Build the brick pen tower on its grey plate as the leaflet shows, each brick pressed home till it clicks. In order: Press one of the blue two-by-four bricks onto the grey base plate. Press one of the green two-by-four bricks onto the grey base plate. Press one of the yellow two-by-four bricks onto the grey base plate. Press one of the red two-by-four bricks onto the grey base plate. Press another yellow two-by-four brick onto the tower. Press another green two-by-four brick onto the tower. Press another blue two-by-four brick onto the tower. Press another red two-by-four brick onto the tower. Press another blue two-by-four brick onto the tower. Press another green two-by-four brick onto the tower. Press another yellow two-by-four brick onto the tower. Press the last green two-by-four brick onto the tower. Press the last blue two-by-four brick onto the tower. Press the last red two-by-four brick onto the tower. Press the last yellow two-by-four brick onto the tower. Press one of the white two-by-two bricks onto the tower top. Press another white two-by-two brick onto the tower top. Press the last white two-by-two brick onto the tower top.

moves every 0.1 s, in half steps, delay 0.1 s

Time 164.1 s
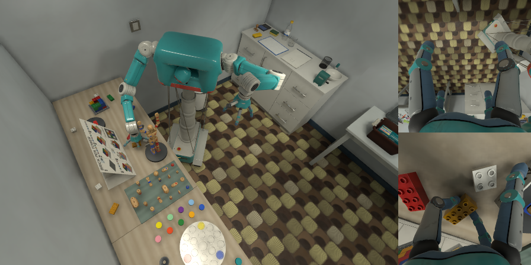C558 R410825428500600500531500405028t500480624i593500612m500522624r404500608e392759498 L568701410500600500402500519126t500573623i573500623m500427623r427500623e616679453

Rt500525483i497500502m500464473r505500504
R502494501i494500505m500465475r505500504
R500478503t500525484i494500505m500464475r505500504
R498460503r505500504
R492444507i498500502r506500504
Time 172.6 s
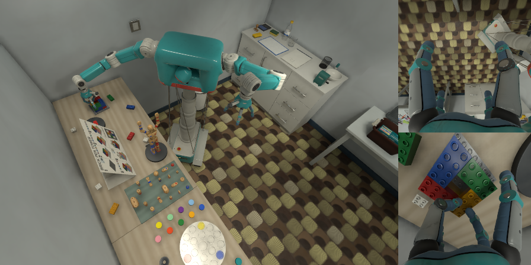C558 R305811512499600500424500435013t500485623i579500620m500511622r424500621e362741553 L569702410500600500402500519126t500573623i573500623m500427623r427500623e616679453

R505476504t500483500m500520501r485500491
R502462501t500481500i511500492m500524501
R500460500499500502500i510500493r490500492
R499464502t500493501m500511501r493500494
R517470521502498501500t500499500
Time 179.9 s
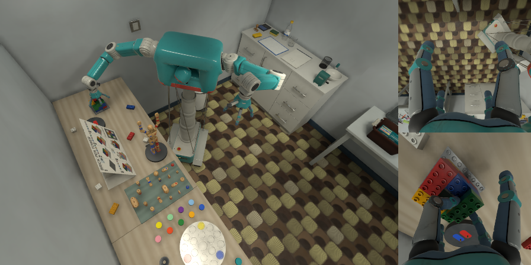C558 R323810511499600501565501424026t500480622i579500621m500519622r424500622e362732567 L569702410500600500402500519126t500573623i573500623m500427623r427500623e616679453

R500482500t500497500m500502500
R500472500499500502500t500497500m500503500r501500500
R500462500t500489500i508500495m500511500r490500494
R509458502500502500500t500491501i513500492r488500494
R544458501500516500500i514500491m500509501r488500493
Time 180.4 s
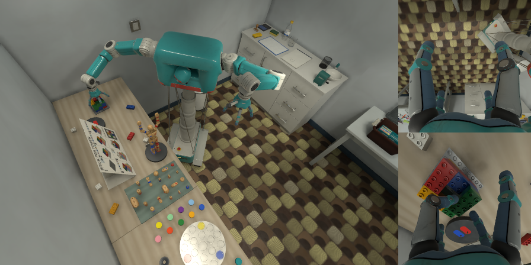C558 R323805511499600500565501424036t500474622i580500620m500524622r423500622e361729569 L568701410500600500402500519126t500573623i573500623m500427623r427500623e616679453

R586466503500534500500r489500492
R614486507500546500500i506500495r494500495
R622510509500554500500t500499500r494500495e531528542
R624524510498556499500m500501500r495500496
R624530513498556499500i503500497
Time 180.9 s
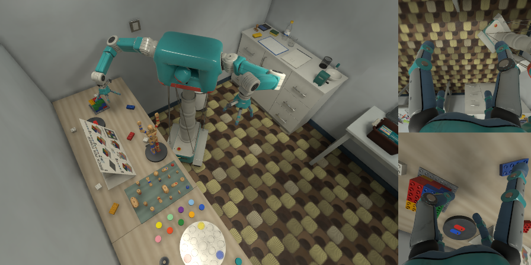C558 R346800512499600501538501407051t500467623i593500611m500532623r412500615e365728579 L568701410500600500402500519126t500573623i573500623m500427623r427500623e616679453

R623534514500554497500i503500497
R616538514500548497500i503500497
R588542510498536499500i502500498r497500497
R555538507500522500500
R526524502500510500500r497500497
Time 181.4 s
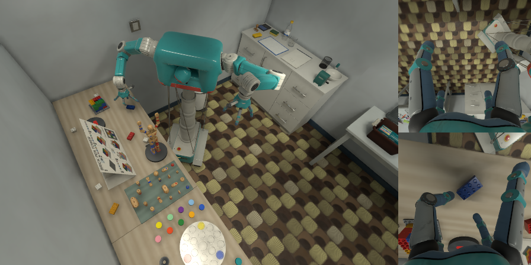C558 R377810515500600500494500400053t500467623i594500611m500533623r409500613e377742586 L568701410500600500402500519126t500573623i573500623m500427623r427500623e616679453

R509508502i502500498
hold
R499498502
Ri502500498
hold
Ri502500498
Ri502500498
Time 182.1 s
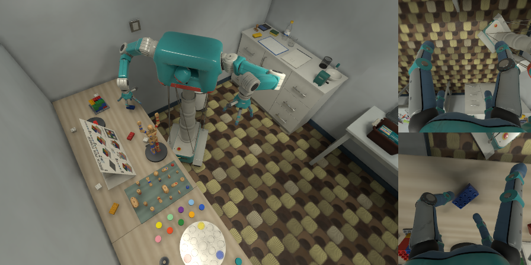C558 R380814516500600500489500401053t500467623i591500613m500533623r410500614e380744587 L568701410500600500402500519126t500573623i573500623m500427623r427500623e616679453

R500502500t500504500i505500496m500495500r494500495
R497524498m500494500
R496546495t500504500
R498548499t500504501i503500497m500494500
R500538500t500504501m500494500
R500522500t500505500m500494500
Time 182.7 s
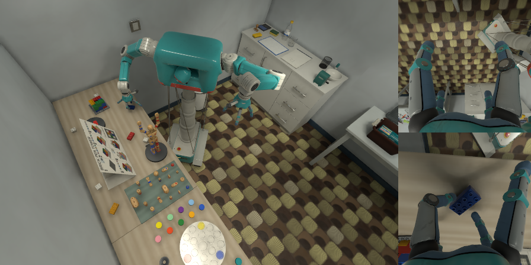C558 R379822515500600500489500401043t500471623i595500609m500527623r404500609e381748585 L568701410500600500402500519126t500573623i573500623m500427623r427500623e616679453

R502510501t500506500m500494500
Rt500506500m500494500
Rt500506500m500494500
Rt500502499m500498499
Rt500511495i502500498m500484492r501500501
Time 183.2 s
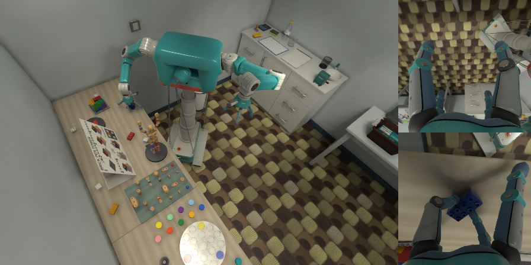C558 R380825515500600500489500401029t500478624i593500611m500520624r404500609e382749584 L568701410500600500402500519126t500573623i573500623m500427623r427500623e616679453

Rt500520488i499500501m500471481r504500503
Rt500526483i497500503m500464473r506500505
R500492500i495500504m500465474r506500505
R500468500t500525485i495500504r505500504
R496440502500502500500i495500503r505500504e491480511
